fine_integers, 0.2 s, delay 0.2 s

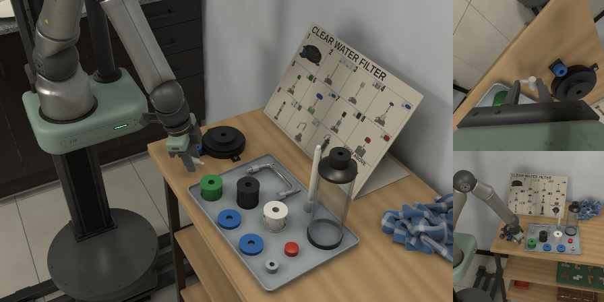R 396 226 42, 3 23 -97, -77 63 12, 34. Base. Camera 1289 -148 906, -67 35 -65, 47 88 0
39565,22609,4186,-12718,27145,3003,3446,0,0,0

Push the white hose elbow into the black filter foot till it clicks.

38785,22928,4709,-11971,29721,2385,1946,4,18,0
